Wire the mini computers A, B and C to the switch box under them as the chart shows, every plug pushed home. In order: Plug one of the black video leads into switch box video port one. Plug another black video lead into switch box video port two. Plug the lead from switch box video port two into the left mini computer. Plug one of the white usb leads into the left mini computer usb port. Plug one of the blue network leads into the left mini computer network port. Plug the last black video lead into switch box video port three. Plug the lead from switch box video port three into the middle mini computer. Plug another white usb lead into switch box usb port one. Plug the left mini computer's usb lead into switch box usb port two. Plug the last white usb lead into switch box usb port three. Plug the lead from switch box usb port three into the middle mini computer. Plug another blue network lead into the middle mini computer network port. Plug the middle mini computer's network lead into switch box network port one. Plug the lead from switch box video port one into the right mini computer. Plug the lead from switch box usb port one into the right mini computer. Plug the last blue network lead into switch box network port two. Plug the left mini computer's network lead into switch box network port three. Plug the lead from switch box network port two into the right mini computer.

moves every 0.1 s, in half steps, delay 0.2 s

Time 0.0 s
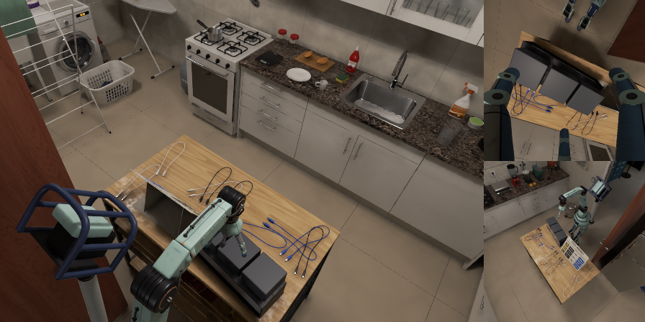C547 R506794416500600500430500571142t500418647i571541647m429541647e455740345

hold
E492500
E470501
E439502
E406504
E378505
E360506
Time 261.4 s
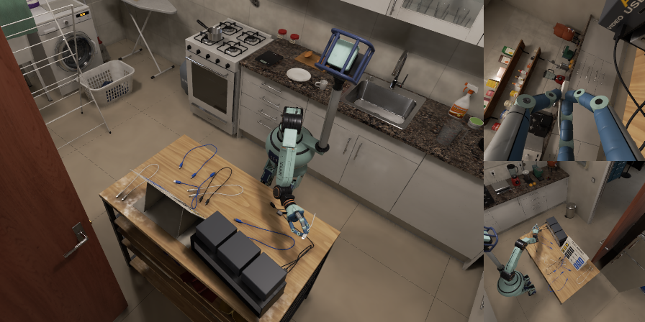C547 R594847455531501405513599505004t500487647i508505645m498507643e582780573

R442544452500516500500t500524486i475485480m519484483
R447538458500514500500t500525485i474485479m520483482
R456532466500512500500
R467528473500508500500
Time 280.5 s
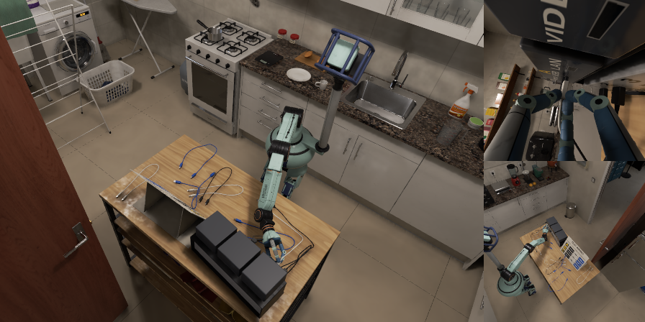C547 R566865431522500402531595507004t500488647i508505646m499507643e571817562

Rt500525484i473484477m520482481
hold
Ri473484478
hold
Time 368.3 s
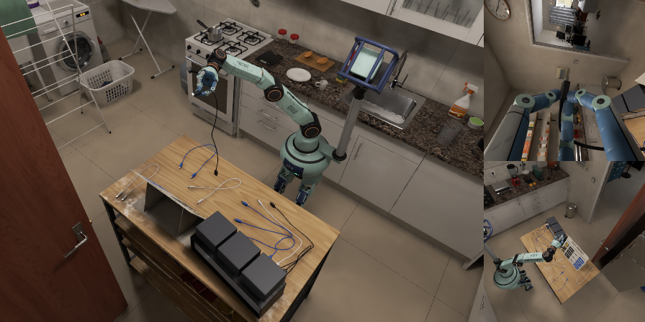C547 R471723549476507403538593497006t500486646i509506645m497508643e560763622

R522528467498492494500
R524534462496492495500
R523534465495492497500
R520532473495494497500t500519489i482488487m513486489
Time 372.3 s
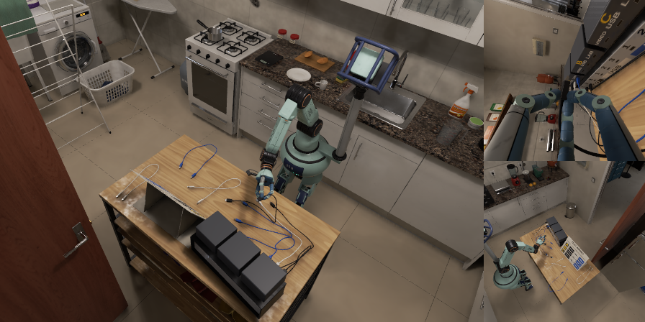C547 R549838498486514402533594508006t500486646i509506645m497508643e589753594

R526570440503490497500t500519489i482488487m513486489
R520570439503490497500
R514568439502492499500t500521488i479487485m515485487
R509566438500492500500t500524486i477485482m518483484
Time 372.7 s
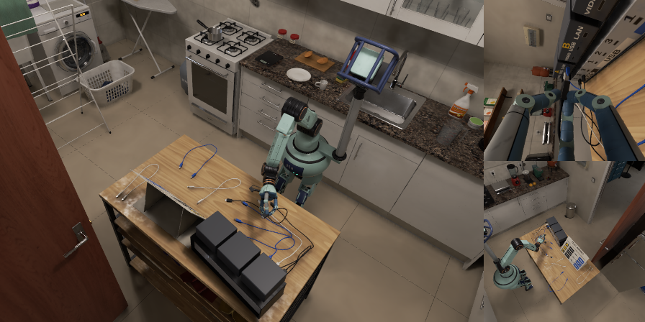C547 R556853485493517402534593514006t500486646i509506645m497508643e584763581

R500566438498494501500t500525485i476485480m519483482
R490564438497496503500
R488564438497496503500
R490562438494496502500
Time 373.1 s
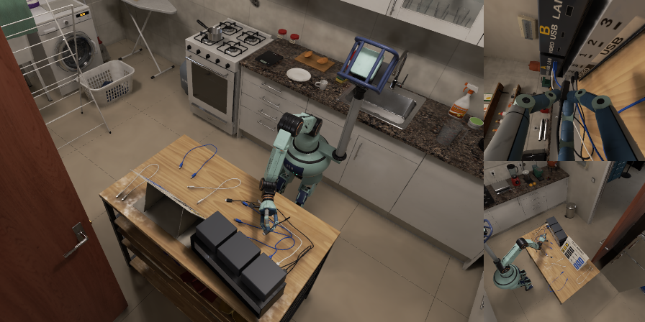C547 R558866473498517402533593516006t500487646i508506644m498508643e580778569

R501558435493496504500
R511554431491494505500
R519544435491494505500
R521532444491494505500
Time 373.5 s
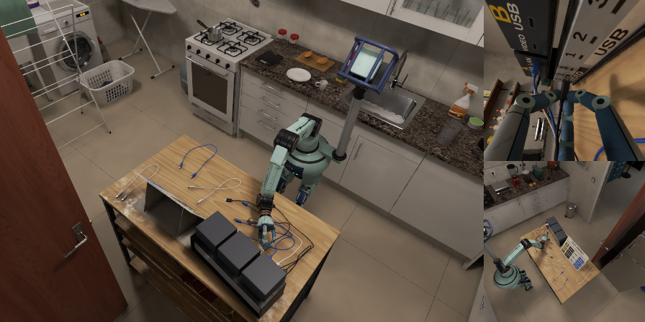C547 R557881457502513401530595513005t500487646i508506644m498508643e577796560

R515516467
R504504489
Rt500522487i478486483m516484485
Rt500517491i484489489m511487491
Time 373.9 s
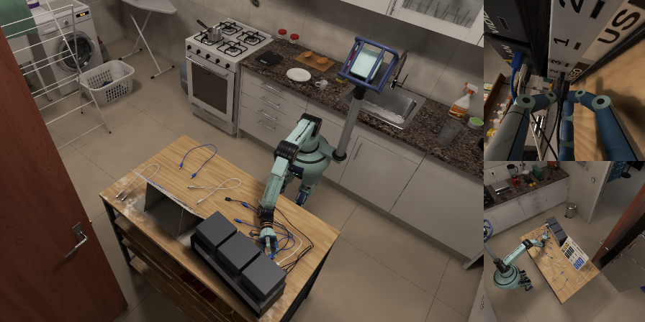C547 R561887448506508400527596509005t500487646i508506644m498508642e579810554

hold
R500498500497500500500i483489488
R502498499t500518490
R506500485497498503500
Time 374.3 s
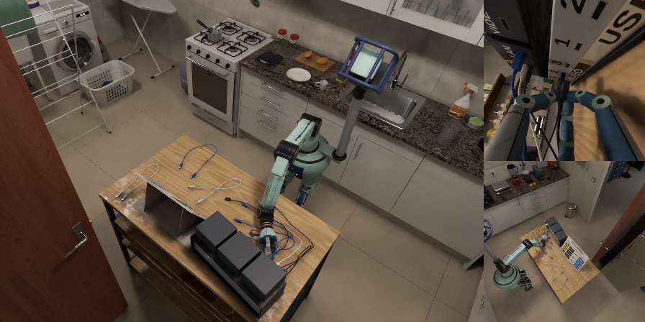C547 R561887448506508400527596509006t500486647i509506645m498508643e579810554

R512502474495498504500
R510504481496498501500
hold
hold
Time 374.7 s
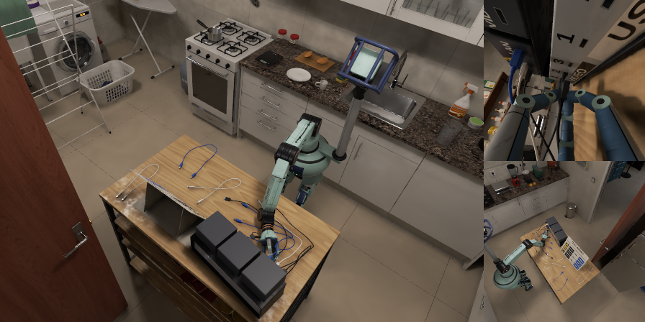C547 R563887444507505400526596506006t500486647i509506645m498508643e580813553

hold
R487502487505500503500
R477504475509500505500
R478502479508500504500t500520489i482488487m513486489
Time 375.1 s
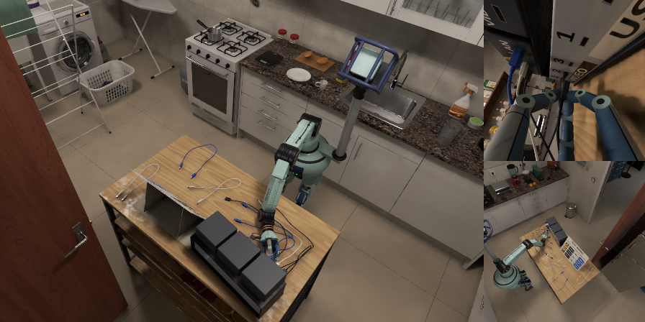C547 R562887444507505400526596506006t500486647i509506645m498508643e580814552

R486500486t500522487i479487484m515485486
R492500491t500521489i481488486m514485488
R495500494t500518490i483489488m511487490
R493500495
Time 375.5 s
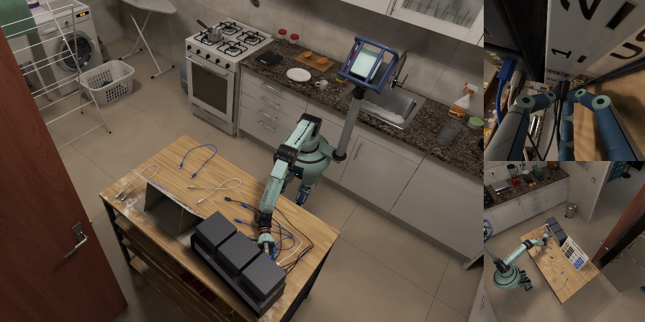C547 R558888439507509401524597511006t500487647i509506645m498508643e579816552

R493500495t500520489i482488487m513486489
Rt500522487i479487484m516484486
Rt500524486i477485482m518483484
Rt500525485i476484480m519482482
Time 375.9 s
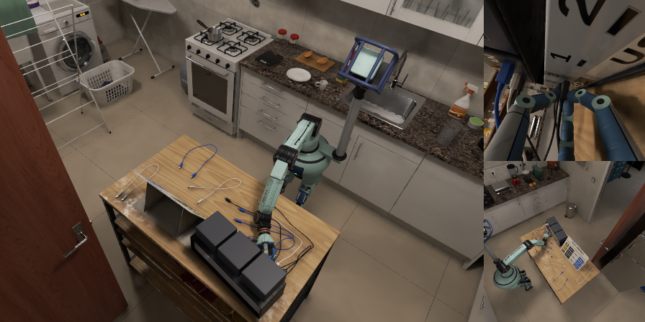C547 R557888439507509401523597511006t500487647i508506645m498508643e579817552

hold
R496502495
R495500491
R491500486
R490500485
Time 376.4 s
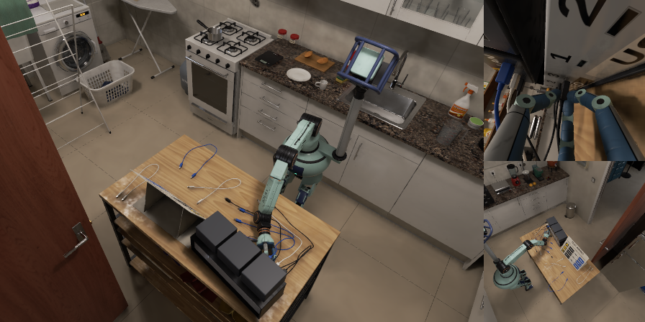C547 R557888439507509401523597511006t500487647i508506644m498508643e579817552

R487500485
R487500485
hold
hold
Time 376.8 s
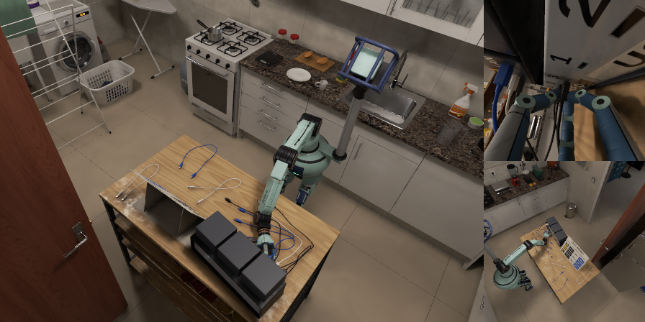C547 R557888437507509401523597511005t500487646i508507644m498509643e579818552

hold
R496500493t500521488i480486484m517486486
R498500494t500506495i494494494m502495496
R499500496t500488500i512505501m484506503
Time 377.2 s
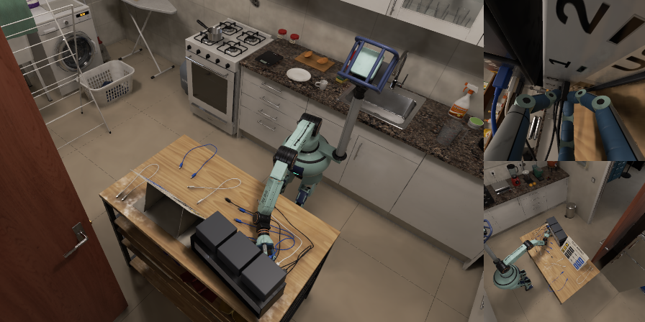C547 R556888437507509401523597510006t500487646i508507644m498509643e579819552

R502498499t500484500i518508502m478509504
R503498500t500482501i521509503m475510504
R505500503t500490501i512506502m479505502
R504500507t500497501i504502501m489501501
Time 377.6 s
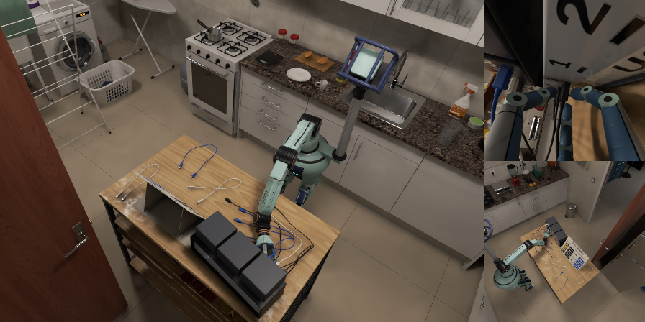C547 R556887437507509401523597510032t500475646i520512646m482514646e579818552

R505498512t500501500m498499500
R502496524t500501500i499500500m504498500
R501492536501500502500
R501490538505498509500m503499500
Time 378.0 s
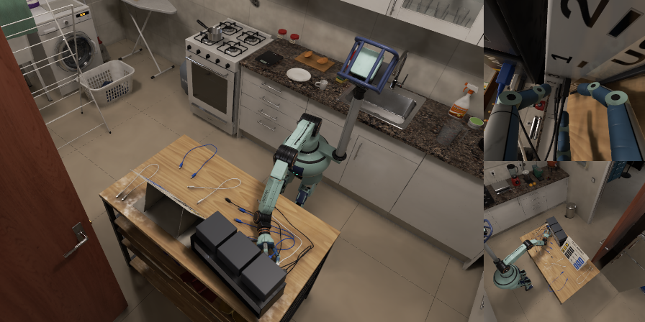C547 R557887439507509401524597511050t500469647i528515647m469517647e579816552

R501492536510496518500
R500492534513494525500m501500500
R497490534514492530500
R498488533515492531500
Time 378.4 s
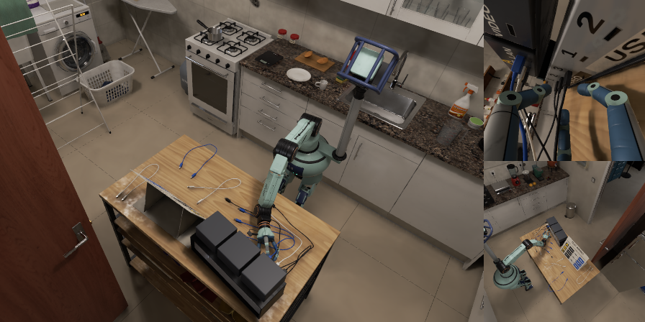C547 R558886447507515401514598516047t500469647i527516647m473516647e578808555

R500488528515492531500
R501488523515492531500
R500488518517492533500
R499488514517492533500
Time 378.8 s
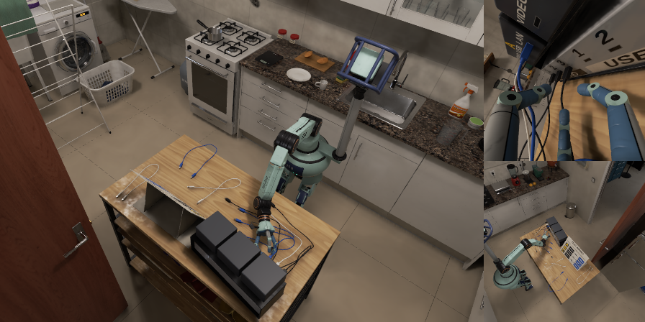C547 R557884454508527404490596526047t500469647i527516647m473516647e578798559

R499486511515492531500
R501488507517492530500
R503486503517494530500
R504484502515494531500
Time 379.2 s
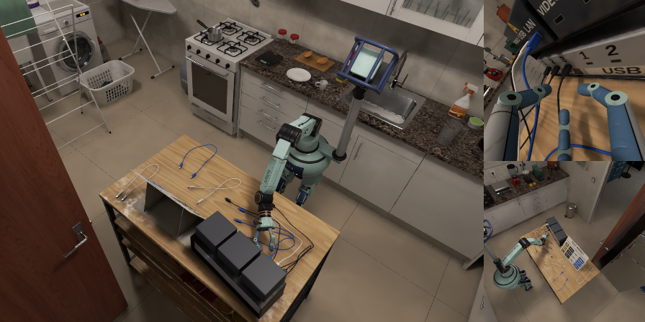C547 R557881457506540408466587536047t500469647i527516647m473516647e580789562

R504484499515492531500
R503484497517492533500
R503484495517494533500
R505484493515494531500
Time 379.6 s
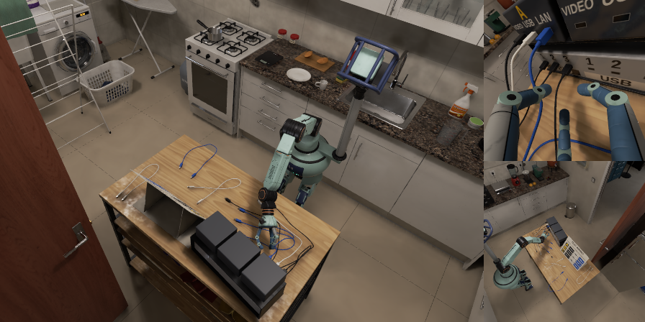C547 R557879458501550413447574542047t500469647i527516647m473516647e584782564

R505484491515494531500
R505484491515492531500
R505484491514492530500
R504484489513494525500
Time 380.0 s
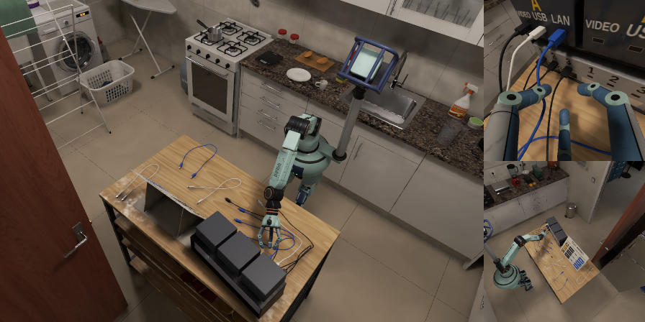C547 R558875456491560420427551546047t500469647i527516647m473516647e588778564

R505488491512496521500
R503492495506498513500
R502496499502500506500
hold
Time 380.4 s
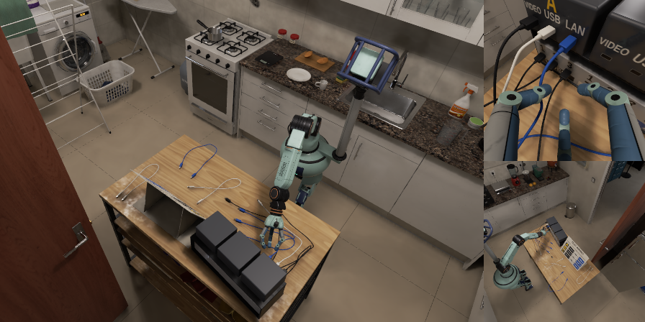C547 R559872455484565425417533546047t500469647i527516647m473516647e592776564

hold
R492488512502506499500
R483478530505512496500
R476478543508522494500
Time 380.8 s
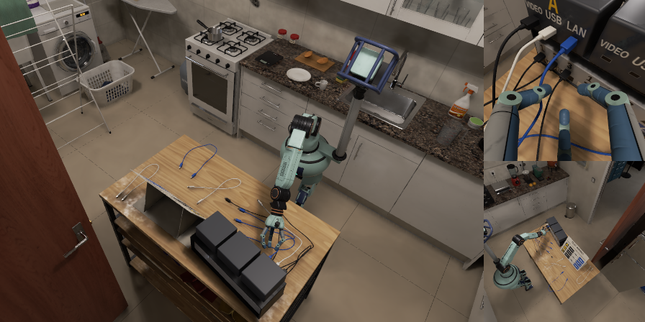C547 R559872455483565426417531547047t500469647i527516647m473516647e593775564

R471488550512528490500
R471498550515532490500
R471500550515534490500
R473502549514534491500
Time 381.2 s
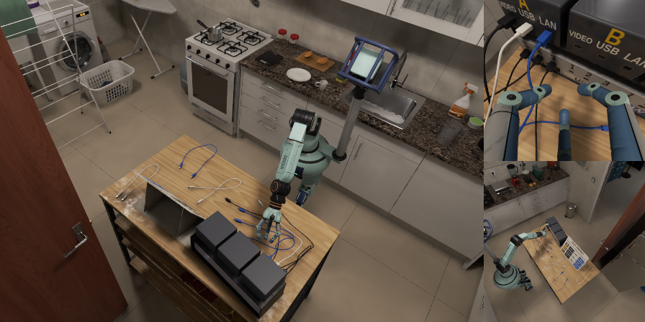C547 R553868465474571434429532562047t500469647i527516647m473516647e594770569

R473502549513534494500
R473506546513534494500
R473506546512536495500
R474506544512536495500
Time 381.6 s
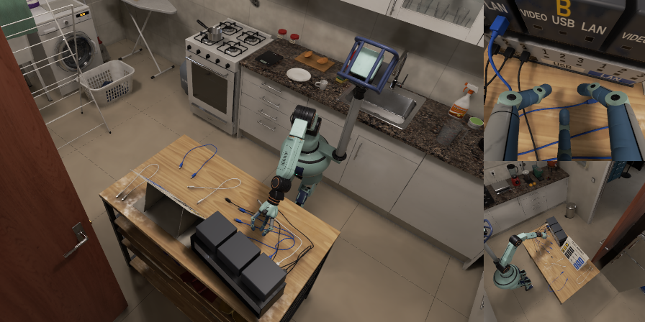C547 R546869476464578450449528581047t500469647i527516647m473516647e595766571

R473506546512536495500
R472508544510536497500
R473508543510536500500
R473510543510536500500
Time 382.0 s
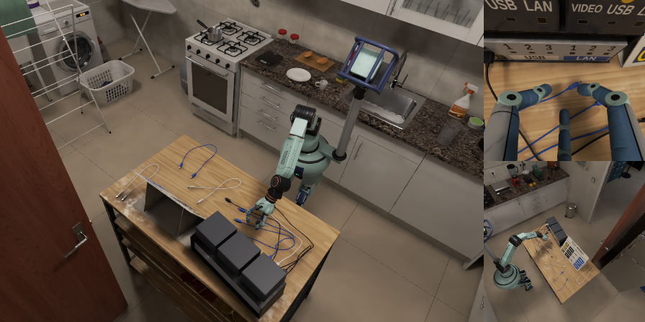C547 R540870487455583467473522594047t500469647i527516647m473516647e595766572

R473510543510536500500
R473510543510536500500
R473510543510536500500
R473512543510536502500
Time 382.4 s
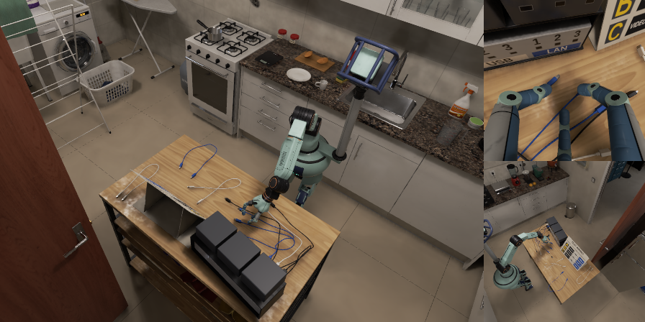C547 R534872497449585486500516599047t500469647i527516647m473516647e593768571

R475514542510536502500
R475514542510536502500
R473514543508536504500
R473514543509536505500
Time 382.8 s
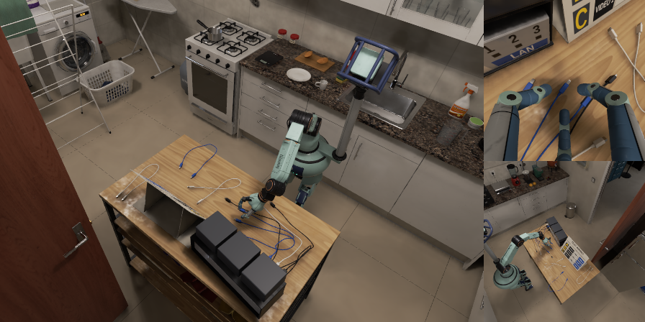C547 R528874507448585506526509596047t500469647i527516647m473516647e591771569

R475514542509536505500
R473518543508536506500
R472518541508536506500
R472520541511536507500
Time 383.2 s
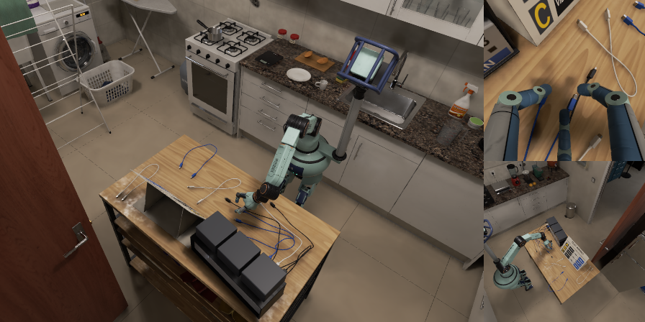C547 R523877517449582526551505586047t500469647i527516647m473516647e587777566

R473522543511536507500
R475524542509532508500
R476526538508528506500
R482530528507520502500
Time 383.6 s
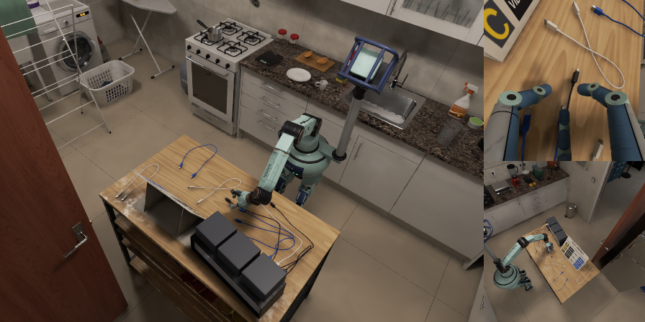C547 R517882526454577544572503570047t500469647i527516647m473516647e582785563

R485530520506512501500
R493518511
hold
hold
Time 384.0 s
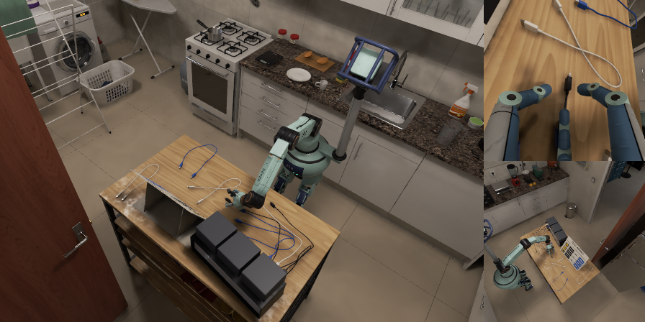C547 R513888532459574554580501560047t500469647i527516647m473516647e577793561

R500500500
R498502504t500505500i495497500m504497500
R492508522502496499500
R488514539503494497500t500506500i495497500m504497500
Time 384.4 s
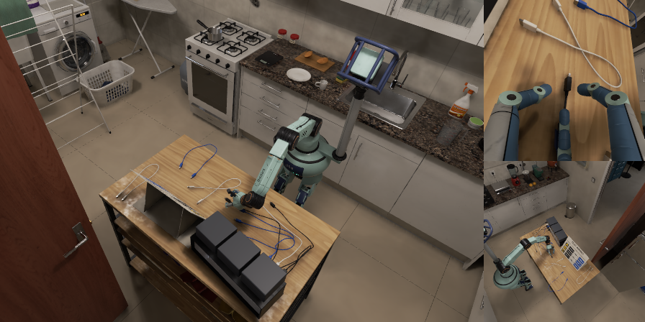C547 R514888532459574553580501560047t500469647i527516647m473516647e577794561

R488520539502494499500t500502500i498499500m502499500
R492524528502496499500t500507498i492495497m508496497
R496528514t500502500i498499500m503499500
R499530506t500506498i493496497m507496497
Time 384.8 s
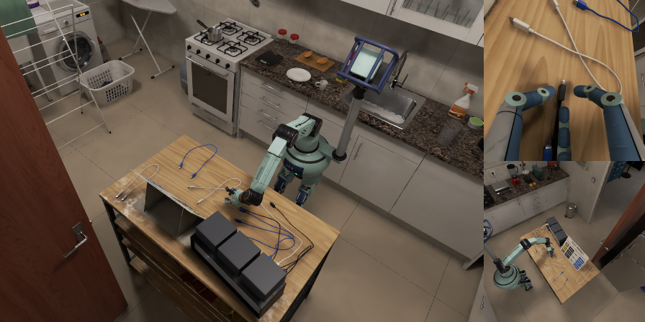C547 R511891539458574553578500563034t500475647i522513647m478513647e576791563

R500520503t500498501i502501501m499501501
Rm495502503
Rm492502504
R498506501m491503504
